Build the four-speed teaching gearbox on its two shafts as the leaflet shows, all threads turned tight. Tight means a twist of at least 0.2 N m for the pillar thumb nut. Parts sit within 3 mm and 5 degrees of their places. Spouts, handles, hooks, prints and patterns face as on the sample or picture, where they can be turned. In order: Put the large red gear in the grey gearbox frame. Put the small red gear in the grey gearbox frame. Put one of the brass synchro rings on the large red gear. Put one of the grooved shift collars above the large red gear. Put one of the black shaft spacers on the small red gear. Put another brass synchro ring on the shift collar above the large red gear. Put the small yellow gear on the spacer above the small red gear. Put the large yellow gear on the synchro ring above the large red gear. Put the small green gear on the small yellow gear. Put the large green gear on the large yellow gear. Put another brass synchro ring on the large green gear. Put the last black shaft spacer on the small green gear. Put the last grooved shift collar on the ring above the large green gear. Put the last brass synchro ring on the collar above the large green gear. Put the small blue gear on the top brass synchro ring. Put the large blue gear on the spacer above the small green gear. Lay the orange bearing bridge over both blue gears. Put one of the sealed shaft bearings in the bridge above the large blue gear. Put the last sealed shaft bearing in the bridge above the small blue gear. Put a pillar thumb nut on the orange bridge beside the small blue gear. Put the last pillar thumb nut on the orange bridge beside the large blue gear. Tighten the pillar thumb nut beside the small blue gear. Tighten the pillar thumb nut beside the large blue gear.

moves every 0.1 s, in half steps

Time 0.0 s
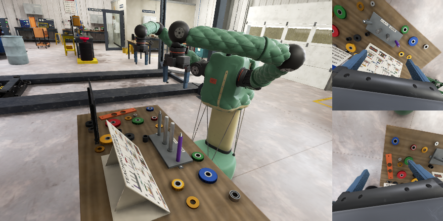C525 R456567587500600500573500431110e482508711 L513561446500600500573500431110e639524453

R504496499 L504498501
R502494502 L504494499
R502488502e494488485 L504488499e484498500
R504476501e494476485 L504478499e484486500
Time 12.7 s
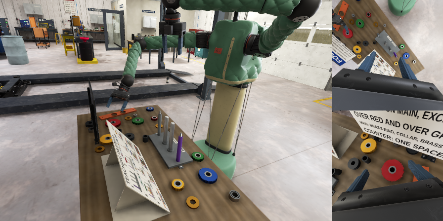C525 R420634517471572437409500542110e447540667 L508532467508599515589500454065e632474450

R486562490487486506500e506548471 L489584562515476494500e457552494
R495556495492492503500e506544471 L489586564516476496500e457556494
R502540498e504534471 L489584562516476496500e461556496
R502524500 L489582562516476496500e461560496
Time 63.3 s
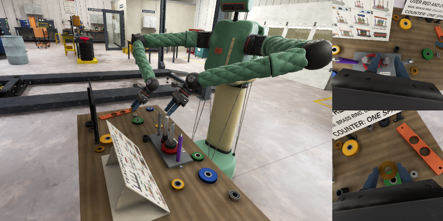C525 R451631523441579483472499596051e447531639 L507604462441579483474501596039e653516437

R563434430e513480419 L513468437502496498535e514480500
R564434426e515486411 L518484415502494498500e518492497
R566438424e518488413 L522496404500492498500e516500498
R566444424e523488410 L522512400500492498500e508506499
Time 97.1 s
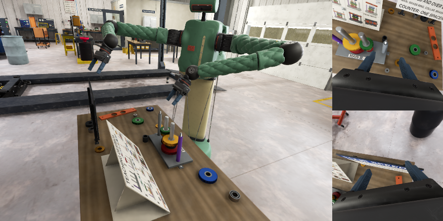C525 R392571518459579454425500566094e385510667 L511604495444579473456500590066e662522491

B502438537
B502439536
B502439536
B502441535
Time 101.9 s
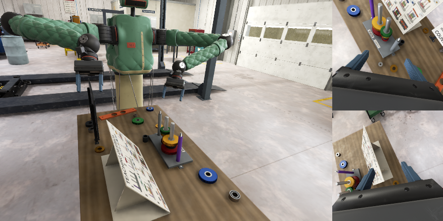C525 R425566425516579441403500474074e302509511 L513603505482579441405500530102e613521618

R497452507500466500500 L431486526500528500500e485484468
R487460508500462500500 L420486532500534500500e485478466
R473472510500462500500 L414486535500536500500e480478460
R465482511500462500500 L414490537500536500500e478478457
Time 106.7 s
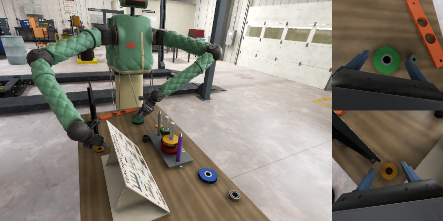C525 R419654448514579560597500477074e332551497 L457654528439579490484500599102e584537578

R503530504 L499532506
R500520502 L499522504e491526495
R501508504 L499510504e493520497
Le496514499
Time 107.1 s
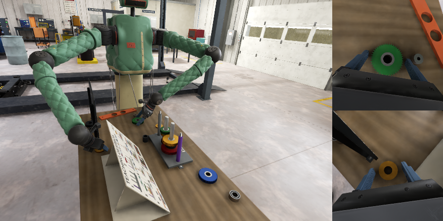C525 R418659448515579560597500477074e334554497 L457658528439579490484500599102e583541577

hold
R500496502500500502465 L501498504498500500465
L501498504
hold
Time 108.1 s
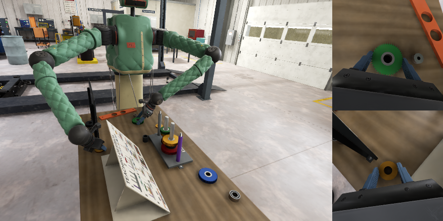C525 R418659448514579560597501477051e334553497 L457658528439579490484500599080e583541577

L500468502
L503440495500502500500e509474505
L510414488500504500500e518462514
L520400473500508500500e525466523
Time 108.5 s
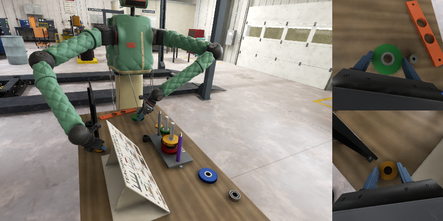C525 R418659448514579560597501477051e334553497 L458648527439579491485500599080e585534578

L532402459500510500500
L541408446500512500500
L543412437498512500500
L547420431498514500500
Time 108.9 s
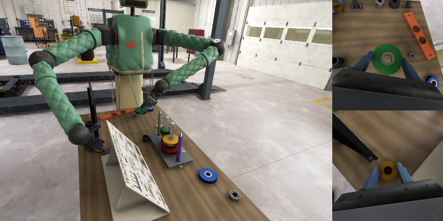C525 R418659448514579560597501477051e334553497 L465630516440580497494500600080e591529584

L548426426498514502500
L549430422499512504500e498516498
L549434422499508504500
L551436422500508502500
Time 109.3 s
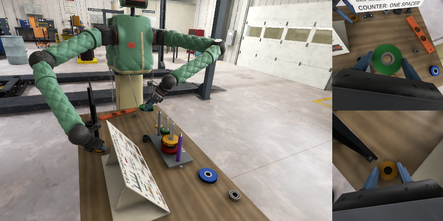C525 R418659448514579560597501477051e334553497 L475616499438579502503500600080e592529585

L555438421500510502500
L557444421498512502500e473510469
L561450420498514500500e466510462
L564462422500514500500e459516457
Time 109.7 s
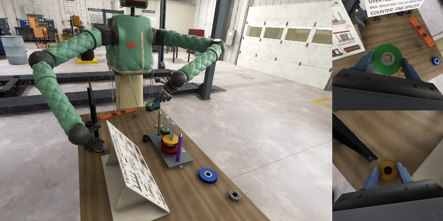C525 R418659448514579560597501477051e334553497 L487606482438578508512500599080e588529581

L569470417500512500500e452518450
L571480417498508498500e448518447
L569482417498506498500e441518444
L569486417498506500500e433524439
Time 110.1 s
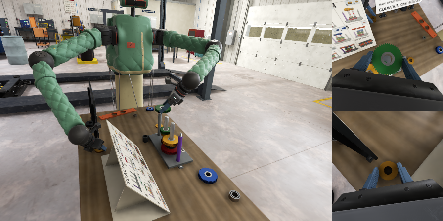C525 R418659448514579560597501477051e334553497 L502601463439579512520500598080e581530573

L564498426500504500500e426530438
L552512442500502498500e429534444
L538524458500502498500e430538448
L519526479e444538462
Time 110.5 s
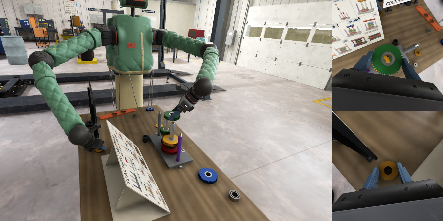C525 R418659448514579560597501477051e334553497 L513605449440579514523499597080e571535565

L509518493e458528474
Le467522479
L503498504
hold
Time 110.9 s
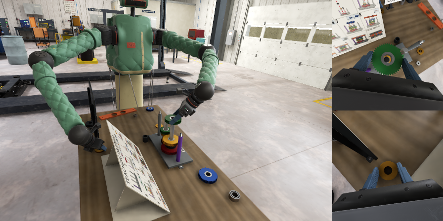C525 R419659448514579560597501477051e334553497 L514608448440579514523500597080e569536564

hold
hold
hold
L503492504
L505492505498500502500
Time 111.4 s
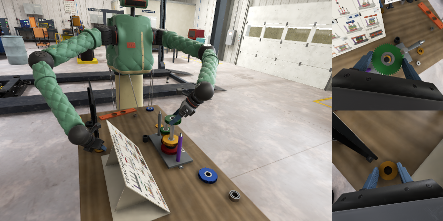C525 R418659448514579560597501477051e334553497 L514608448440579514523500597080e569536564

hold
L503492504
hold
hold
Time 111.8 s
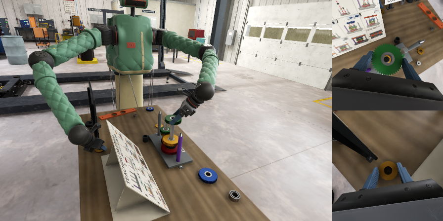C525 R418659448514579560597501477051e334553497 L514608448440579514523500597080e569537565

L501500504
L501508504
L503514504
L503514504500500500500
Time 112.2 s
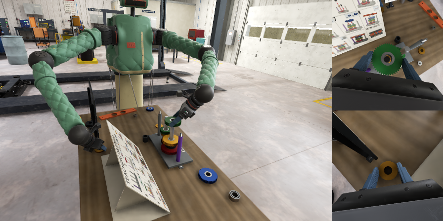C525 R418659448514579560597501477051e334553497 L514611448440579514523500597080e569538564

L503522504
L503534504
L503552504
L503568504e447552469
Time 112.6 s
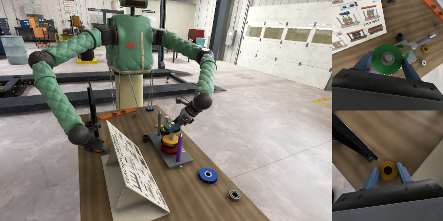C525 R418659448514579560597501476051e334553497 L514622448440579514523500597080e567543564

L503570504
L503554504
L503536506
L503520506
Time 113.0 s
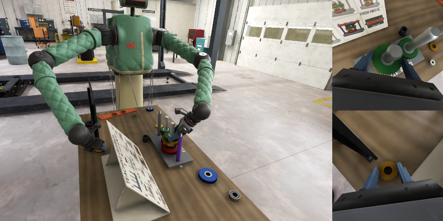C525 R418659448514579560597501477051e334553497 L514634448440579514523500597080e563550562

hold
L501500506502500500510
L501496504502500500506
hold
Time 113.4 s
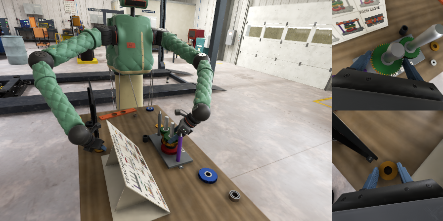C525 R418659448514579560597501477051e334553497 L514635448440579514522500597090e562551562

hold
hold
L501498504
hold
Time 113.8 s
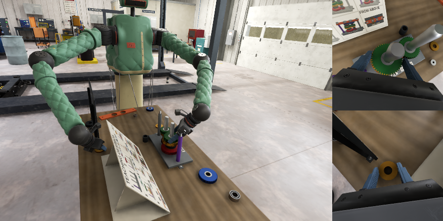C525 R418659448514579560597501477051e334553497 L514635448440579514523499597086e562551562

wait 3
R500484502 L507488503
R502468500 L516476500
R502450488498508500500 L530456498
R502436471498518500500 L540442496
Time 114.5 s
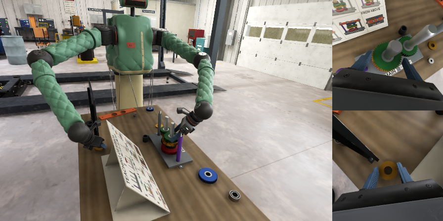C525 R419654447515579559597501475051e332551497 L517631447440579515523499597086e563549562

R503434451498528500500 L552432499
R505442439498534500500 L555432506
R506450432496538501500e527494488 L556448524
R506452430496540501500e525492490 L553466545
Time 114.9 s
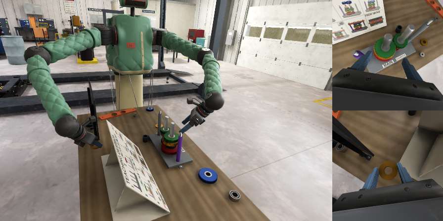C525 R419642434528580553588500453051e330547497 L528618448440579514522499597086e569543565

R506456432496540501500 L558474566
R507458436496538503500 L562474578e555486547
R507456438496538503500 L565474584
R510456440496540503500 L565474584
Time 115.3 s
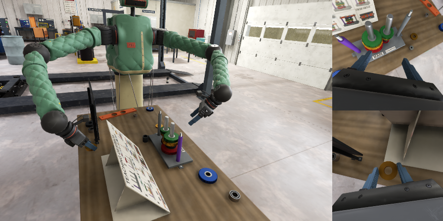C525 R421633419541582541571500430051e331543497 L541613463440579514522500597086e586537580

R510458446498540502500 L565478586
R513454450498540502500 L565476584
R516450455498538502500 L565476584e543490557
R519448461498538502500 L563476584
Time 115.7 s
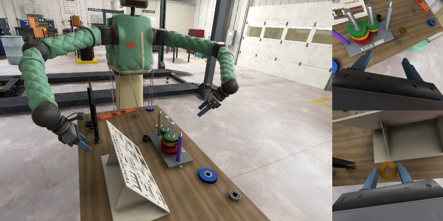C525 R423625408549583527548501412051e330540496 L555609480440579514522500597086e600533597

R520448469498538502500 L562476580
R522446473498540502500e515474494 L560478576
R526444482498540502500 L550482566
R531440489498538502500 L540486553
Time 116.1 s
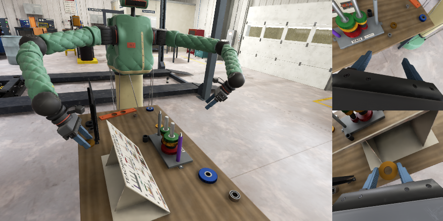C525 R427616402553584514524501403051e328533497 L566605494440579514522500597086e610531612

R534438499498538502500 L525490535
R537438507498538500500 L515492520
R540436512500540500500 L508494511
R543438516500540500500
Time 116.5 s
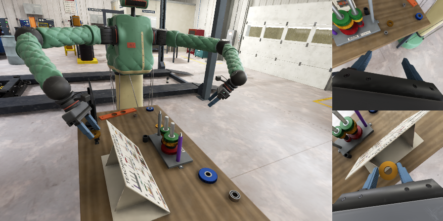C525 R436602402553584496492500400051e324524498 L571604500440579514522499597086e612530617

R545440518500540500500
R548444521500540500500e529452490
R548450523500538500500e537446489
R550454527500538500500e543448488
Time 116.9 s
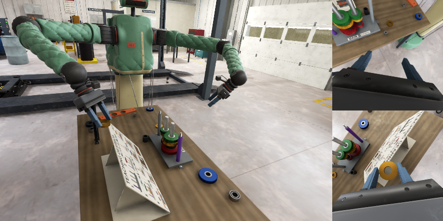C525 R446592405550584481464500407051e325512498 L571603500440579514522499597086e612530617

R553460531500540500500 Le489500477
R553466533500540500500e555452486
R555472534500538498500e562460485
R556482536500540498500
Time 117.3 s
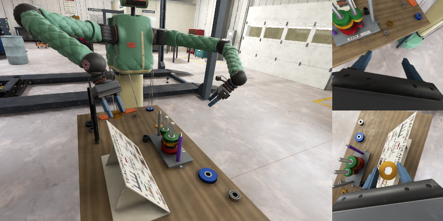C525 R457586411543584467439500421051e332499497 L571604500440579515523499597086e612530617

R560478536498540498500e572468483
R560484538498540498500e568496480
R558492540500540498500e572510478
R558496538500540498500
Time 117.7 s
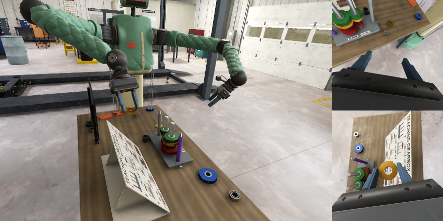C525 R470583418532583455419500442051e343494495 L571604500440579514523499597086e612530617

R558500538498540498500
R556502536498540498500
R554506537498540498500e601502483
R552508537498540498500e603502487
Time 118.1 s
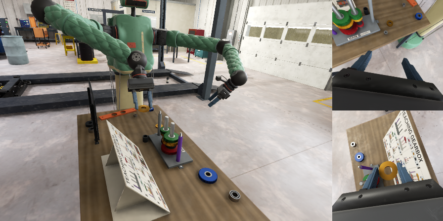C525 R482584426519582446405500467051e358492492 L571604500440579514523499597086e612530617

R547512534498540500500
R545514532498540500500
R543514530498538500500
R541516530498538498500
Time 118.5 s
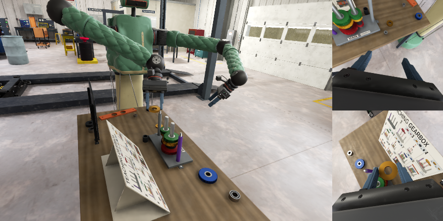C525 R492587431504582442400500492051e376492490 L572604500440579514523499597086e612530617

R537516531498540498500
R537518531498540500500e603528501
R535520531498538500500e606526505
R535518529496538501500e602532507
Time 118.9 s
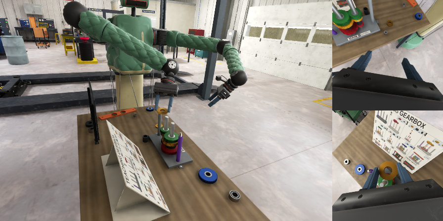C525 R502592438486581443403500525051e394495491 L572604500440579514523499597086e612530617

R532520528496538501500
R533524530498538500500
R533530530498538500500
R530534528498536500500
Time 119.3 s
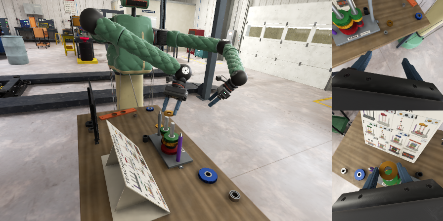C525 R509598444469579448414500551051e410501492 L572604500440579514523499597086e612530617

R526538525498530500500
R519536518498522500500
R510528511498512500500
R501520506500504500500
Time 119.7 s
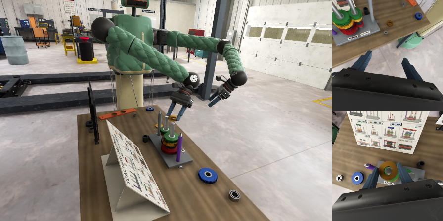C525 R514606448460579453424501565051e421509494 L572604500440579514523499597086e612530617

R496508501 L496496503
hold
hold
hold
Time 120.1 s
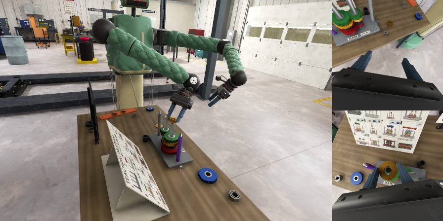C525 R514608448460579453424500565051e421510494 L571604501440579514522499597086e612530617

hold
R498496500500502500500
R496496501 L494496499
hold
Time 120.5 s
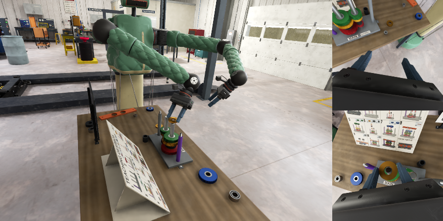C525 R514608447460579453425500566051e422510494 L571604500440579514523499597086e612530617

hold
R496496501
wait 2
R496504501 L496496501
R496510499
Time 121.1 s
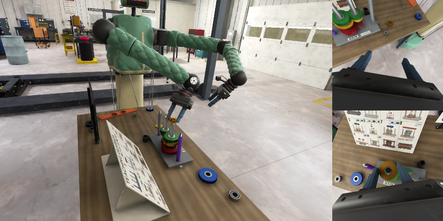C525 R514608447460579453425500566051e421511494 L571604500440579514523499597086e612530617

R495516497
R496516499
R496520501
R498522500
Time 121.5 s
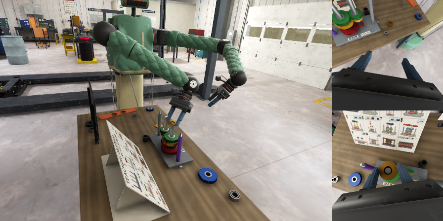C525 R514613447460579453425500566051e422513494 L571604500440579514523499597086e612530617

R498540500
R496556503
R496562503e534554511
R498554500
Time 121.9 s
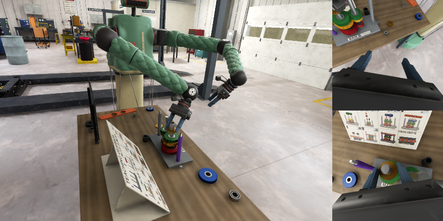C525 R514624447460579453425500566051e425520495 L571604500440579514522499597086e612530617

R496538503
R496522503
R496508501
R496502501498500500510
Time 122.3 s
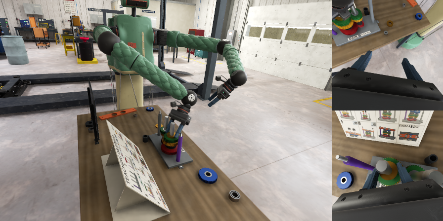C525 R514631447460579453425500566051e426524495 L571604500440579514523499597086e612530617

R496496501498500500506
hold
hold
R498498502
hold
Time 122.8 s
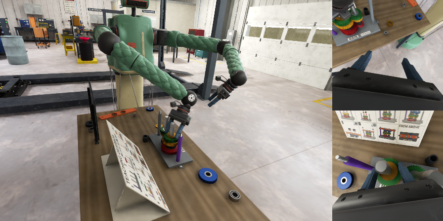C525 R514631446460578453425501566057e426524495 L571604500440579514523499597086e612530617

hold
hold
R498484500
R498468500
R496440501
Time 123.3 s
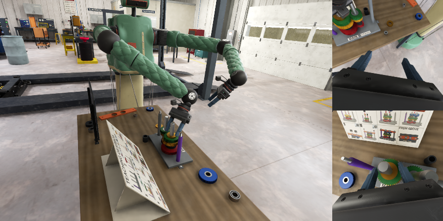C525 R514627447460578453425501566057e426522495 L571604500440579514523499597086e612530617

R496418501
R496406501
R492410503502498500500
R479418507504488497500
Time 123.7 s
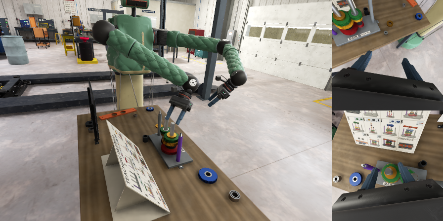C525 R513608447461579453423501564057e421512494 L571604500440579514523499597086e612530617

R461424508505478495500e446452488
R445430508507468495500
R439434511509464495528 L494496501500500498470
R438442515511462494500 L486498502
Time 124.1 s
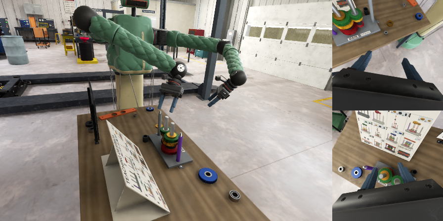C525 R502594449476583449411501545065e402498491 L570604500440579514523499597086e612530617

R438446515512462496500 L474500500
R436450515512462496500 L451502495498502500500e485508468
R436454515512464498500 L426504492e482506460
R434454516510464499500e408482503 L407504489499502496500
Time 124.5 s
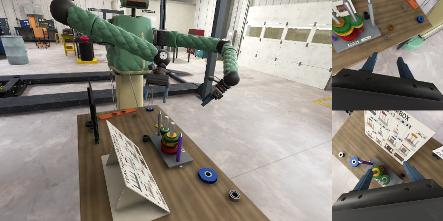C525 R491586452490587451402501521085e378491491 L561605499440579514523500597056e611529614

R434454516510462499500e408484505 L397504485499498494500
R430452518510462499500e406486509 L392500481499494492500
R428458518510462501500 L394504481498490488500
R426454519508462501500 L394498477496486486500
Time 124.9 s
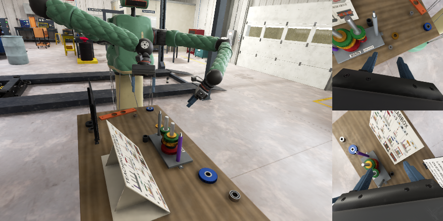C525 R476576455504590456400501493085e354486494 L539606495445583512520499598056e607526607

R422456519508462501500 L396498479496484484500
R416458520506462501500 L396502479498482484500
R412462521504462501500e397510531 L396502477498480484500
R404468522500462500500e391512540 L396508479500478484500
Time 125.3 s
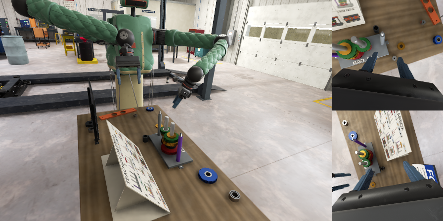C525 R457567460516592463407501462085e329487501 L514607490455589502505500600056e601522597

R398472523498464498500 L398516478499478482500
R396482521493466497500 L405530475499478480500
R396492519491466495500 L415542470501480478500e420480408
R402502518491464493500 L427554468503484475500
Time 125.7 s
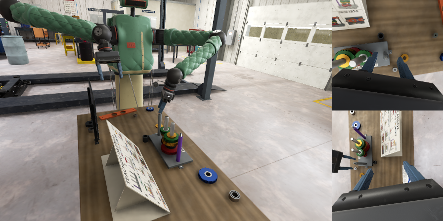C525 R434564464528589464420501439085e301494515 L494615484470595497490500599056e587515580

R405508516491462493500 L432564465502486473500
R415514514493464493500 L443572466504484471500
R419516514493462493500e415556571 L446576465504484471500
R423520513493462491500e429554569 L457574470504484475500
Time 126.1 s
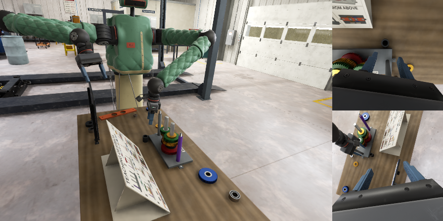C525 R418568467541585468437501422085e279507532 L483629477488599498480500598056e566515562

R427522511495462491500e437554566 L468570476503486479500
R431526512495462493500e448548560 L482562484502490484500
R433528512495460493500e454540557 L489556492501494490500
R436534515497462492500 L496540499
